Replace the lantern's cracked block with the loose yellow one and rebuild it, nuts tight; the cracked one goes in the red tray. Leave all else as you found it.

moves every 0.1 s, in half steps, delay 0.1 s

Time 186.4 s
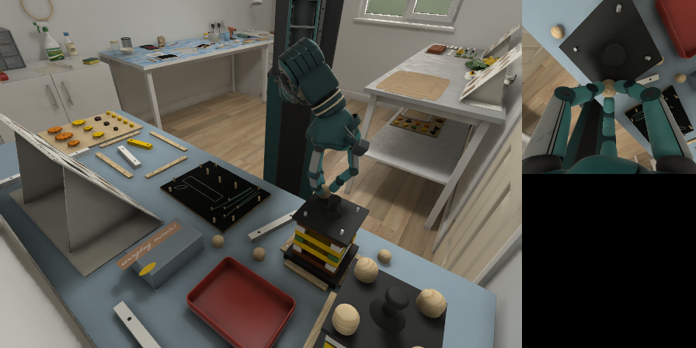C536 R537585361501599487402503519018t500484652i515509654m485509653e527555431

R499490502502540494500t500499500i498499498m501499499
R499496502502586490500t500496501i499500498m498501500
R499500502502606488500i501501500m496502501
R502498501500610487500t500498501m498501501
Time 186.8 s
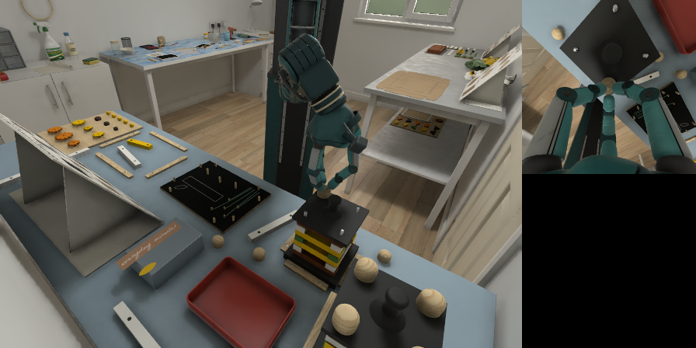C536 R537584361501599488409506540012t500485652i512507652m488507652e527556434

R502498501500610487500
R501502498500602487500t500501500
R501510496498562493500
R501516496498514499500
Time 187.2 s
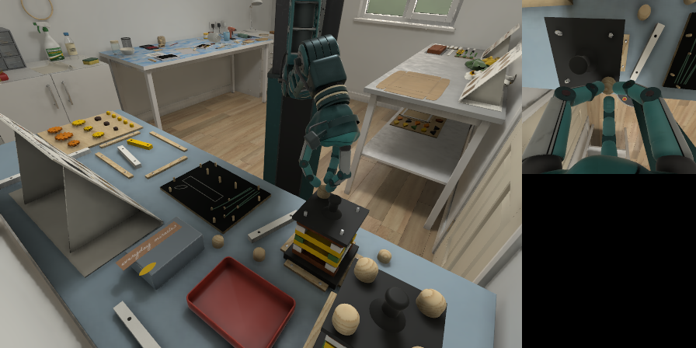C536 R537584361502599489467511594016t500483653i513508652m486508653e529557443

R500514500500458506500
R499510502500412511500t500501499i501500501m501499499
R500510500500392513500m502499499
R500508500500388513500t500504498m504498499
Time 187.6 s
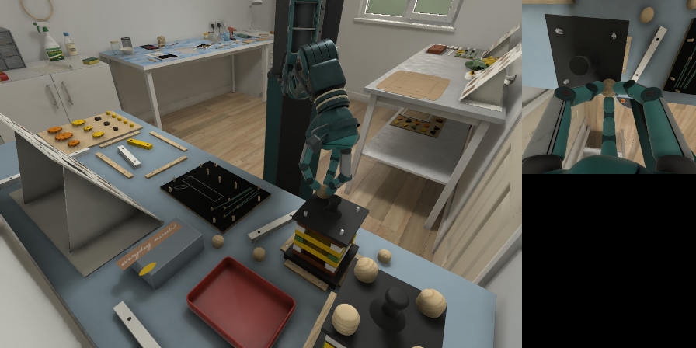C536 R537585361501599488446511584017t500483653i514508652m485509653e529557442

R500508500500386513500t500505498i499499501m505497499
R500506500500392511500t500506498i498499500m506497499
R499496502500432506500i496498500m506496499
R499488502502480501500
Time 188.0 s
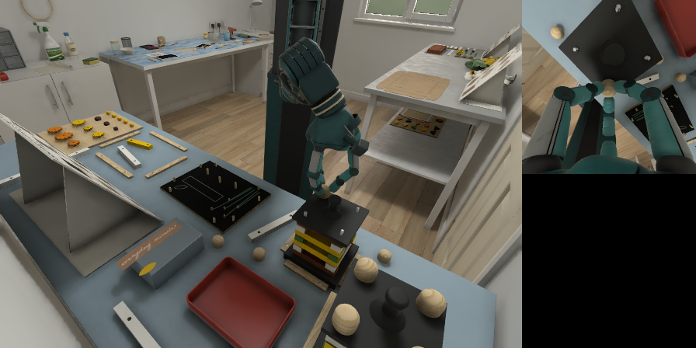C536 R537585361501599487402503519018t500483652i515509654m485508653e527555431

R500490500502540494500t500500501i498499498m500500499
R500496500502586490500t500497501i498499496m498501499
R501498503500606487500t500496501i500500498m496503498
R501498503500610487500t500499500i501501500m497502499
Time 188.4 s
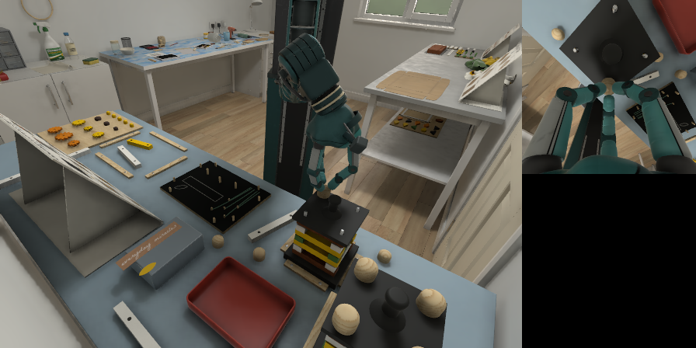C536 R537584361501599488409506540013t500485652i512507652m487507652e527555434

R502500501500610487500m499500501
R501500498500602487500
R501500498499564491500
Rm501499500
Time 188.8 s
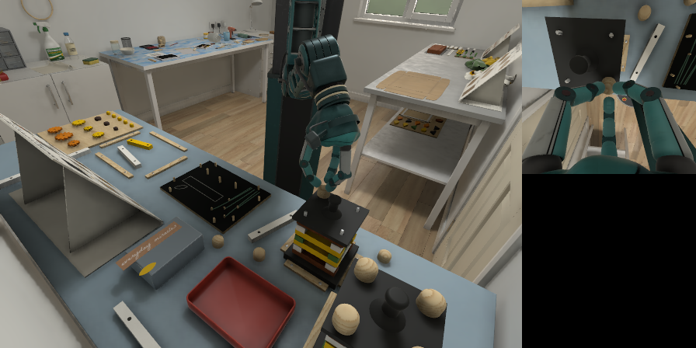C536 R537584361501599489466511594016t500484652i513508652m485509652e529557443

hold
hold
hold
R500510500
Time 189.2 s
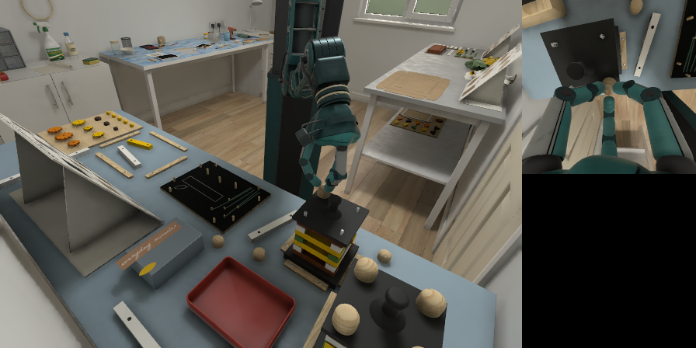C536 R537583361502599488476512596015t500484652i513508652m486508653e530557444

R501518498499494502500
R500514500500454506500
R499510502500412511500i500500501
R498510499500392513500m502499500
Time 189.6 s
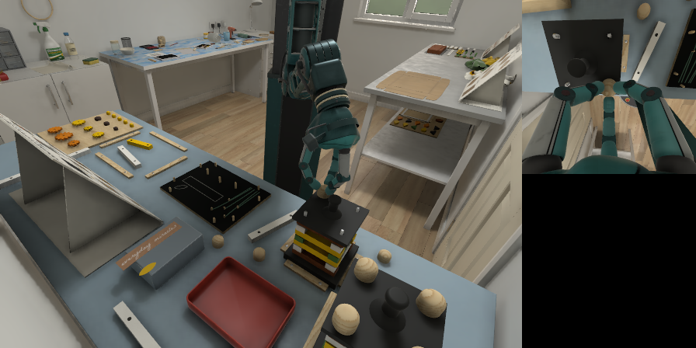C536 R537585361501599487454512588017t500483653i514508652m485508652e529557444

R499508497500388513500t500504499
R500508500500388513500t500505499i498499501m503498500
R500506500500396513500t500506498m504497499
R500496500502434507500t500507498i496498499m506497499
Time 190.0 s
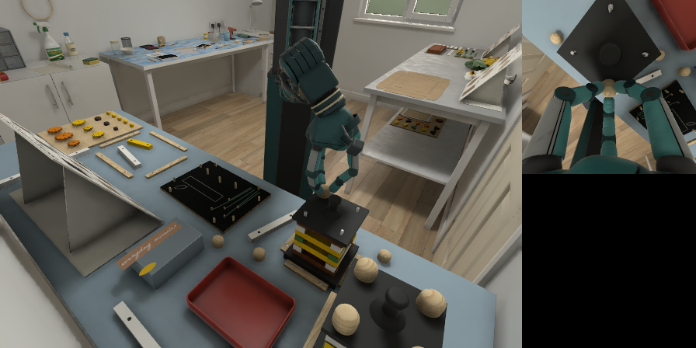C536 R537585361501599487407506536018t500483653i515509654m485509653e527555435

R499490502504482501500
R499490502502540494500t500500499i498499498m502499499
R499496502502586490500t500497500i499499496m500500497
R499498502502608488500t500494501i501500498m498501497
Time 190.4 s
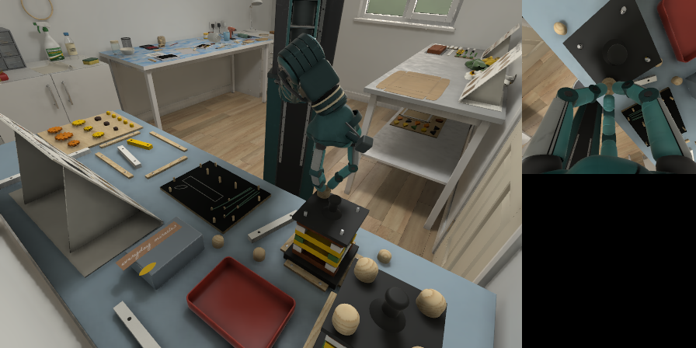C536 R537584361501599488405505530011t500487652i513507653m488507653e526555431

R499498502500610487500t500498501i501501500m498501499
R500500500500610487500m499501502
R501502498500602487500t500501500
R501508496498564493500i500500501
